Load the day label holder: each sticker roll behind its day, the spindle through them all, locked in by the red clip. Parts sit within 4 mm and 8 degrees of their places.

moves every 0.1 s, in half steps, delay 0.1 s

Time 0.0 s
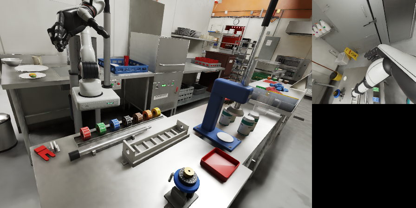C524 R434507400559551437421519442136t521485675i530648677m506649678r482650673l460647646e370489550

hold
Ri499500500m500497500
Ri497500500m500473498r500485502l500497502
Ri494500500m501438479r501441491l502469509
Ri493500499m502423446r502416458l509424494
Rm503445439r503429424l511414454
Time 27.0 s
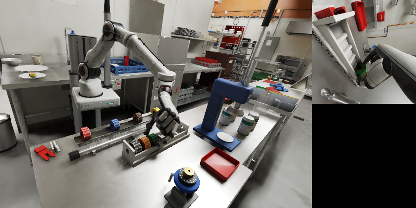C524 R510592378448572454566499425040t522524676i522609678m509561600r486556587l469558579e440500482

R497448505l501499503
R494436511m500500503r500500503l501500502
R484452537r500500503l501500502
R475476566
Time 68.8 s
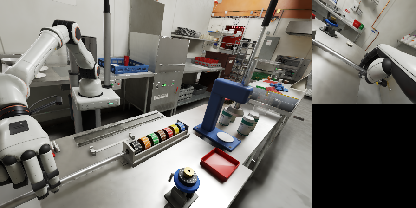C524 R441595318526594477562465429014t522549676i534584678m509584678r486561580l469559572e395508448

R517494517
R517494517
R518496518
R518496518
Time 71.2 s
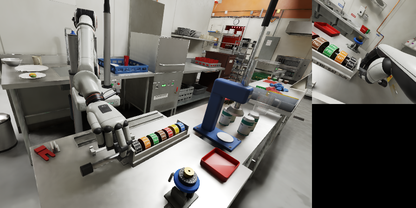C524 R481595352526594477562465429014t522549676i533584678m509584678r486561580l469559572e409492469

hold
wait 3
R496498501
hold
hold
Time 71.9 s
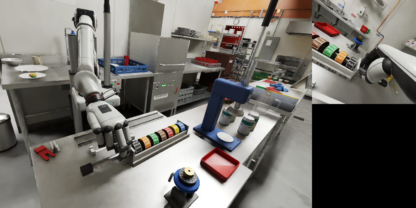C524 R481595352526594477562465429014t522549676i533584678m509584678r486561580l469559572e408492469

hold
R498498501t503516496i499491498m500492497
Rt500499500i500499500m500499500
Ri500501500m500501500
R500498503t500499499i500502499m500502499
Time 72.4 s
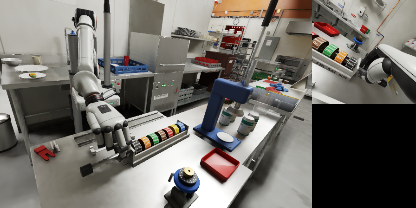C524 R481595352526594477562465429017t522546677i533585678m509585678r486561580l469559572e408492469

Rt500499499i500502499m500502499
Rt500499500i500503500m500503500
Rt500496500i500504500m500504500r500497504l501498504
Rt500497500r500498504l500498504
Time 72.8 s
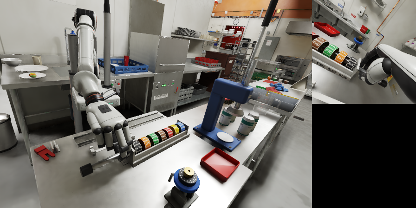C524 R481595352526594477562465429022t521545676i533588678m509588678r486561580l469559573e408492469

Rt500498500m500502500r500497509l501497508
Rr500500506l500499505
R492498497t500494500i500506500m500506500r500499504
R481498487t500491500i500509500m500509500r500500503l501500502
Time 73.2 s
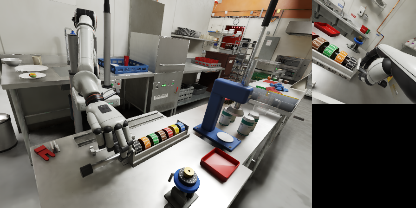C524 R480595352526594477562465429028t521542676i533591678m509591678r486558589l469556580e408492469

R464498473r500500503l501500502
R448498458r500500503l501500502
R437498449r500500503l500500503
R434498448r500499502
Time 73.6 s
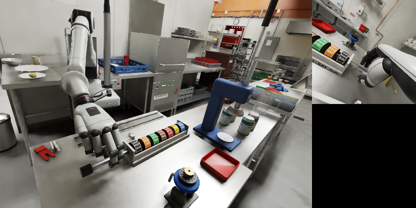C524 R470595343526594477562465429044t521534676i533599678m509599678r486558592l469556583e405495464

R433498447r500499502
R436496447l501499501
R440496446
R452494447
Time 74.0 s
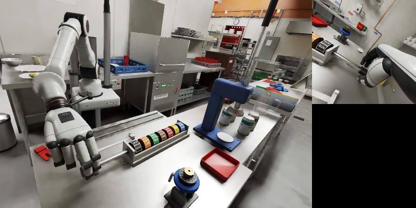C524 R456595331526594477562466430044t521533676i533599678m509599678r486557594l470555585e401500456

R474490451
R503484461
R527484479
R531490499
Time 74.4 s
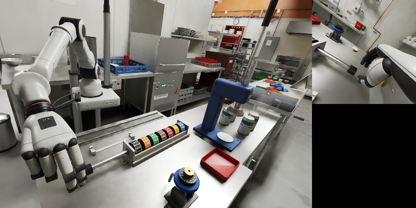C524 R456593322526594478562466429044t521533676i533599678m509599678r486557594l470555585e401505451

R530494516
R532494528
R537496534
R538498535
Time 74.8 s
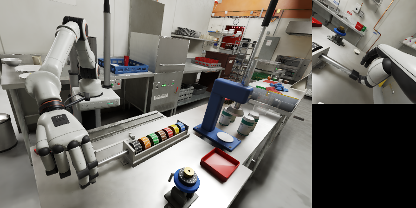C524 R462592327526594477562465429044t521534676i533599678m509599678r486557594l470555585e403502454

R543500537
R541498539
R541498539
R541498539
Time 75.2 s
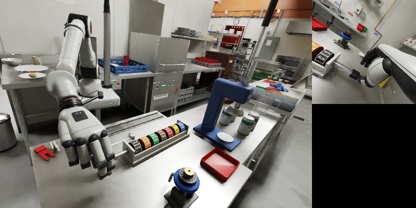C524 R472592335526594477562465429044t521533676i533599678m509599678r486557594l470555585e406499459

R537498534
R529498528t502501500
R521498521
R520498520t502501501
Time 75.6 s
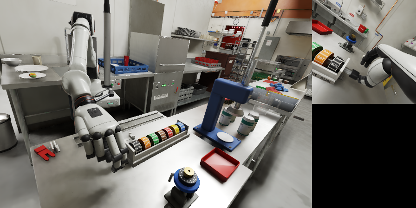C524 R478592341526594477562465429044t521534676i533599678m509599678r486557594l470555585e409497463

R518498518t501500501
R518498518
R517498517
R513498515
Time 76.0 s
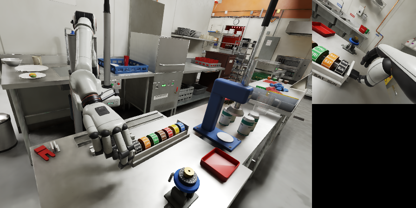C524 R483592344526594477562465429044t521534677i533599678m509599678r486557594l470555585e410496465

R508498509
hold
R497498500t503500499
R488498492
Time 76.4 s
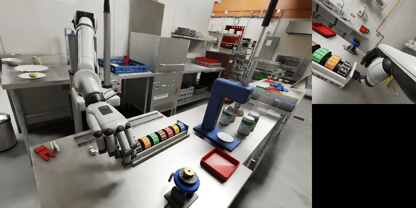C524 R483592345526594477562465430044t520534677i533599678m509599678r486557594l470555585e410495465

R473490487
R456478488t500499500
R446462496
R444448506t499500500
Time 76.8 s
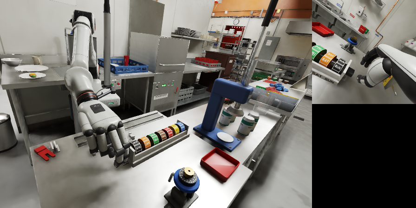C524 R475588343526594477562465430044t522534676i533599678m509599678r486557594l470555585e406494466

R454450511t499500500
R465464509
R481482506
R493492504
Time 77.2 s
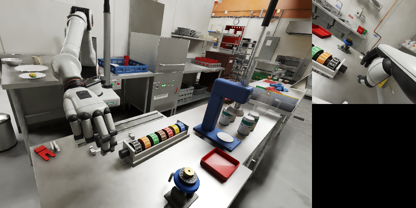C524 R468580344527593476562465430044t522534676i533599678m509599678r486557594l470555585e403491470

hold
R498496501
hold
hold
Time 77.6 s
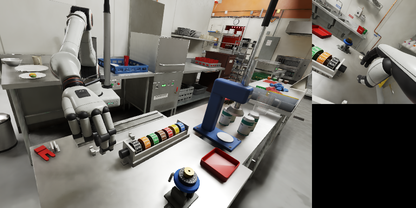C524 R467580344526594477562465429044t522534676i533599678m509599678r486557594l470555585e403490470

hold
Rt499498501i500503501m500499500
Rt499488502i498515503m499489495
Rt500473503i495530503m498469469
Rt500459499i494540499m499468447
Rt501467498i493528497m503477441
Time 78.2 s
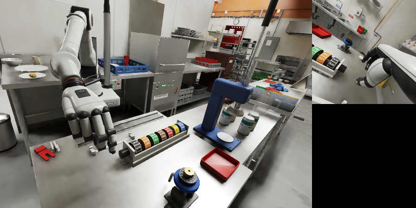C524 R467580344526594477562465429071t521507679i529630681m507568646r486557594l470555585e403490470

Rt501477496i493519495m502494461
Rm500499483
Rt500496499m500500494
hold
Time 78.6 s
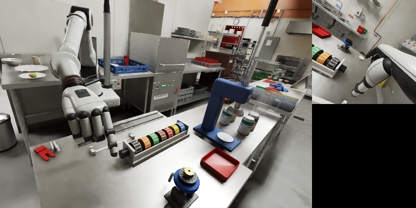C524 R467580344526594477562465429099t522485675i522648676m508562607r486557594l470555585e403490470

hold
hold
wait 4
R484500506502506496500t500506501i500488502
R468502509505514490500t500512501i500483502
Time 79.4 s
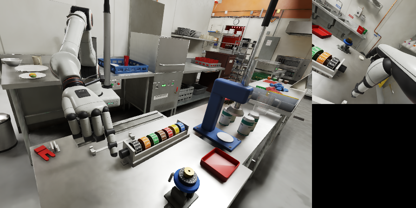C524 R466580344527594477560465428097t522485675i522646677m509562606r486557594l470555585e402490471

R452504512508520485500t500515501i500483501
R444506514510524484500i500488500
R438508517510526481500i499488500
R438510517510526481500i499487500
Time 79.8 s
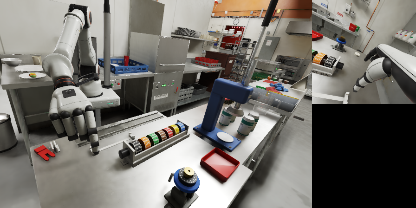C524 R455581347535591478542464417070t522502679i522625678m509562606r486557594l470555585e398487476

R441510517511526482500t499501498i499488500
R439512518514528483500t499507500i500488500
R439510518511528482500t500512500i501488500
R441514517511526482500t500511500i500488500
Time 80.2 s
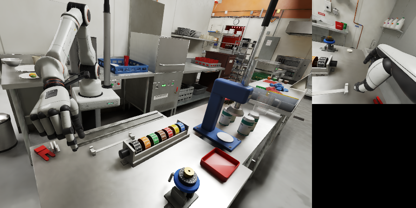C524 R442584350544587477518467407057t521508677i521609678m509562606r486557594l470555585e395485480

R442514518511526482500t500510500i500495500
R442514518511526482500t500511500i500495500
R442514518511526482500t500511500i500496500
R441516517511526482500t500511500
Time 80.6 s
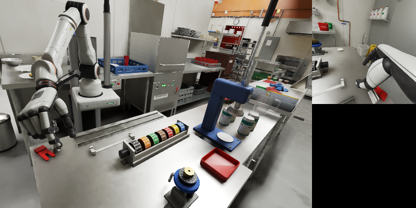C524 R429587353552582475494474404039t521521677i522601678m509562606r486557594l470555585e392484483

R442520518511526482500t500512500
R442520518511526482500t500503499i500495499m500500499r500500499
R442520518511528482500t501511498i501486497m500500497r500501497l500501497
R442520518511528482500t500503500i499500500m500501500r499500500l500501500
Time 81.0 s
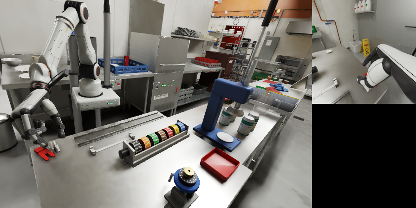C524 R416591357558576471471485405026t521531676i522595677m509561604r486557593l470555584e390483485

R442520518511526482500t500508499i500496499m500501500r500500499l500500499
R443520517511526485500t499499501i499507502m500500502r500500502l500499502
R455516515510522487500i500504501r500500501
R469510510506514492500t500497501
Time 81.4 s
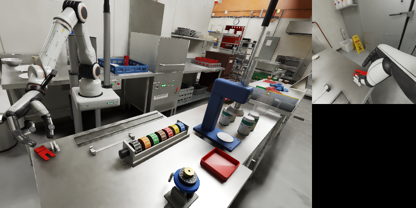C524 R404595360562571465453498412024t521535676i522597678m509562605r486557594l469555585e388483487

R484506506503508497500
R494502502502504499500
R498500501
hold
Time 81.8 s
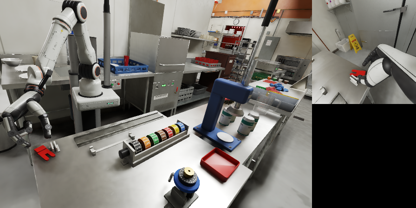C524 R402596360562570464449500414025t521534677i522599678m509562605r486557594l469555585e387483487

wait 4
R501498502
hold
hold
hold
R499512498500498500500
R495524497
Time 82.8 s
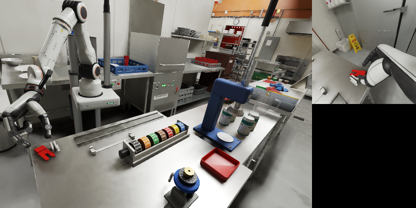C524 R402596360562570464450500414025t521534677i522599678m509562605r486557594l469555585e387483486

R495530497500498500500
R497526500
R498524501500498500500
R500520500
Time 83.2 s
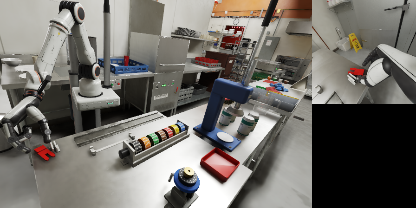C524 R401603359562570465451500413025t521534677i522599678m509562605r486557594l469555585e386485480

R500512500
hold
hold
Rt499506500i500494500
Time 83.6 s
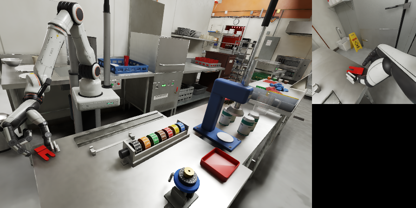C524 R401605359562570466452500412025t523534677i522599678m509562605r486557594l469555585e386486479

hold
Rt499506500i500494500
Rt499507500i500494500
Ri500494499
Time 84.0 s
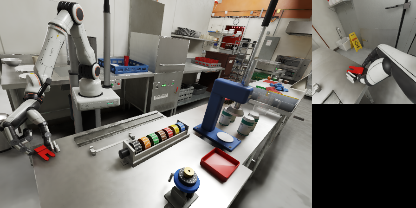C524 R401605360562570466452500412021t523536677i522593679m509561605r486557594l469555585e386486479

Rt498508499i499499499
Rt499510499
R501502502
R501502502t499502499
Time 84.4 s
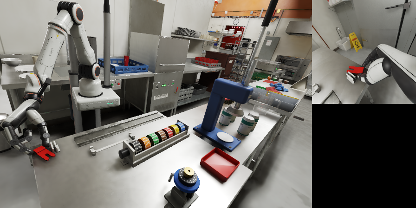C524 R401605359562570466452500412014t523542678i521593678m509562605r486557594l469555585e386486479

Rt499505498i501494499m500500499r500500499l501501499
Rt499509497i502489497m500500495r500500496l501501496
Rt499513497i502486497
R501492502m500500495r500500496l501501496
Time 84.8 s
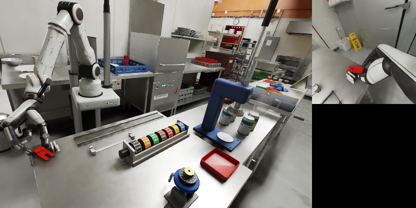C524 R401605359562570466451500413012t523543677i522592678m509562602r486557591l470556582e386486479

R501476502m500500495r500500496l501501496
R504454502t500509497i501489497r500500496
R510436502498498501500t500506498i501493498m500500496r500501496l500501497
R534434503498488504500i500494498m500500496r500501496l500501497
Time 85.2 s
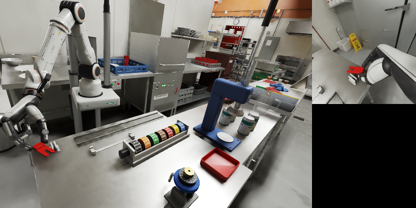C524 R402598359562570466452500413013t522543677i522591678m509562597r486557587l470557578e386484483

R569446501498478507500t501508498i501493498m500500496r500501496l500501497
R594458501498470507500t501509498i501492498m500500496r500501496l500501497
R603464503498468507500t501510498i502490498m500501496l500501497
R602468508498468510500t501512497i502489497r499502498
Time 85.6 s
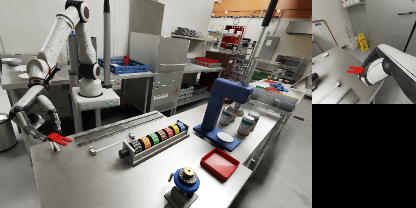C524 R421587361564574477470496405013t522543676i522591678m509562591r486558581l469559574e390482490

R604466511498466510500t501512497i502488497m500502498r499502498
R601464516499466508500
R600466522501466510500i501488497r500502499
R603464528499464511500
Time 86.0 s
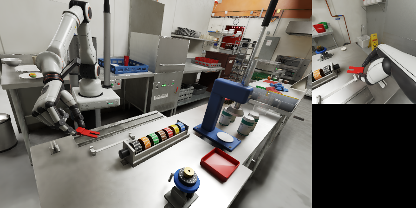C524 R441581364561578490492494401014t522543676i522591678m510564589r486560580l469559572e393482491

R600466533500464513500
R595466537502466514500
R591466541503468516500
R588468543503468519500
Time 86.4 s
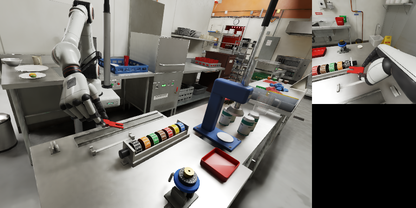C524 R465573374551586507521496402014t522543676i521591678m510564589r486561580l469559572e397481492

R578470544503468519500
R575472544504470520500
R573472545503472521500
R566476543501472523500
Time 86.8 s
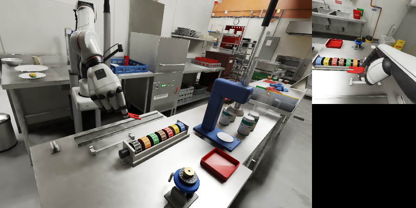C524 R481568384532593518542503409014t522543676i521591678m510564589r486561580l469559572e401482492

R559476541501474526500
R558478540499476527500
R557482538498476528500
R557484535496478530500
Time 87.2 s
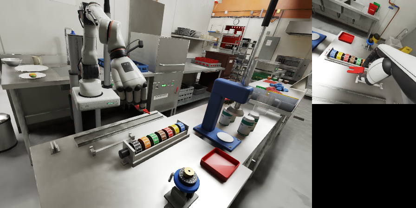C524 R493564394508597521557513419014t522543676i521591678m510564589r486561580l469559572e408484489

R553486531494480529500
R553488528492482531500
R552494527489484530500
R555498524486484530500
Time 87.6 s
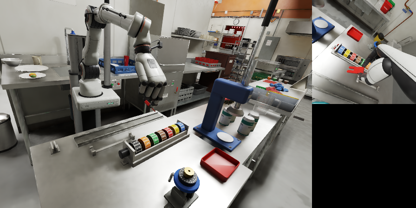C524 R503562399483597514563522425014t522543676i521591678m510564589r486561580l469559572e418487486

R555504521484486530500
R557510520482488528500
R561516519479488528500
R563518517475490527500
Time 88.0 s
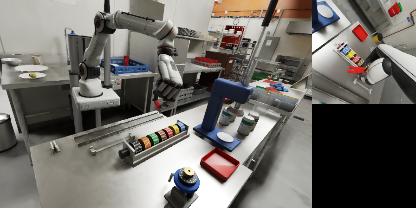C524 R515564403461592498564526428014t522543676i521591678m510564589r486561580l469559572e432494485

R565520518473492523500
R571520521471492522500
R575518523469494519500
R579512527465494514500
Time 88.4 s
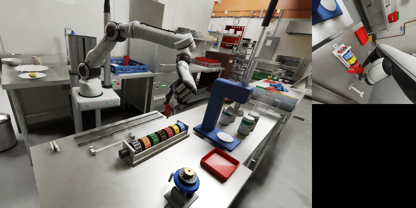C524 R531568406447582477564521426014t522543676i521591678m510564589r486561580l469559572e447504487

R580504531464494510500
R580496534464494507500
R579492537466494506500
R560498530471496504500
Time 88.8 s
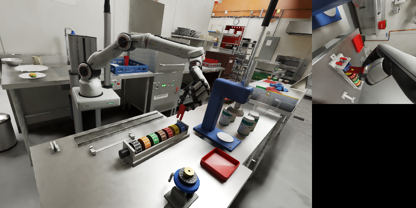C524 R549567412444569455565504424014t522543676i521591678m510564589r486561580l469559572e461516493

R530508516484498503500
R510510505493498501500
R500506500
Rt501508499i501492498
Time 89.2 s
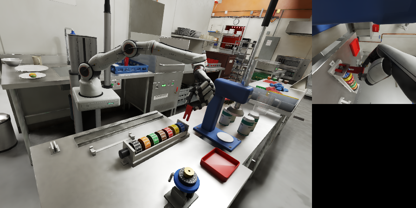C524 R553568414443565449566499425014t522543676i521591678m510564589r486561580l469559572e465521495

Rt501505499i501495499
Rm500499502r500499501l501500501
hold
Rm500499503r500499502l501499502
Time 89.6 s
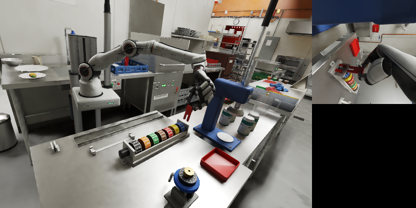C524 R553568414444565449566499425014t523542677i522592678m510564590r486561580l469559573e465521495

R498498501
hold
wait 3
R493496501
R492496499
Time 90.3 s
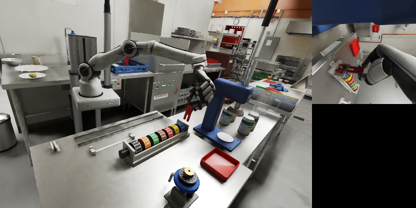C524 R554568414444565449566499425014t523542677i522592678m510563592r486560582l469558574e465521495

hold
hold
hold
R493504504496500498500
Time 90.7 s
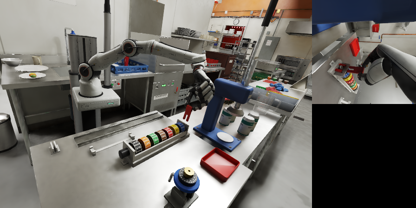C524 R553568414444565449566499425014t523542677i522592678m510563592r486560582l469558574e464520495

R488510508493500495500
R490512506
R493510501t500507498i500493498
R493510498t500505499i500494499m500500499r499500499l500501499
